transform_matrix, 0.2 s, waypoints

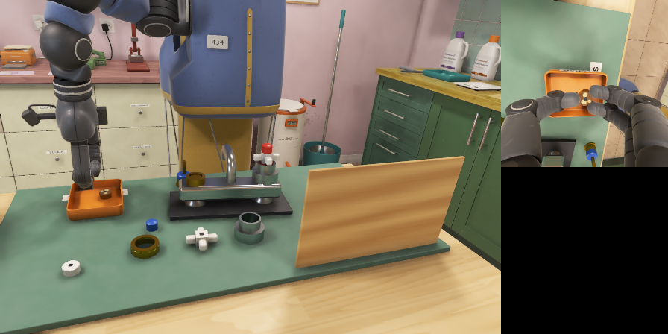R 650 -402 66, -14 -1 -99, -99 -8 14, 12, tips 0 -18 158, 15 16 161, -15 16 161. Base. Camera 1365 -272 410, -88 26 -41, 25 97 6
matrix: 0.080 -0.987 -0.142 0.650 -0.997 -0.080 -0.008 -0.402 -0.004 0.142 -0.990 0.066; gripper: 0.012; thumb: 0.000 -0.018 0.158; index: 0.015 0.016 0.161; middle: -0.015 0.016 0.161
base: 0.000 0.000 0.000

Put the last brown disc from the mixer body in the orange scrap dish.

matrix: 0.075 -0.986 -0.146 0.650 -0.997 -0.074 -0.012 -0.404 0.001 0.147 -0.989 0.065; gripper: 0.000; thumb: 0.000 -0.008 0.153; index: 0.015 0.006 0.155; middle: -0.015 0.006 0.155
